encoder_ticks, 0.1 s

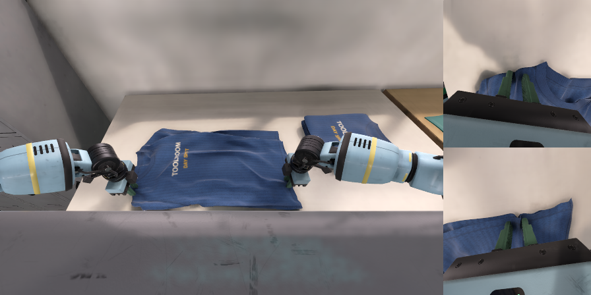R joints 72 49 -96 100 -113 68 146, 401 -264 815, 1 0 -100, -100 -1 -1, 21. L joints 79 60 -108 104 -110 60 -37, 370 340 814, 0 -1 -100, 100 3 0, 21. Torso joints 514. Base. Head 0 52. Camera 90 0 1432, 62 0 -79, 0 -100 0
2865,2604,959,3187,758,2825,3710,21,2951,2731,818,3234,800,2725,1622,21,514,0,0,2048,2048,2640

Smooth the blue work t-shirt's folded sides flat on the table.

2863,2605,958,3184,757,2821,3708,21,2950,2728,818,3229,800,2725,1621,21,514,0,0,2048,2047,2640
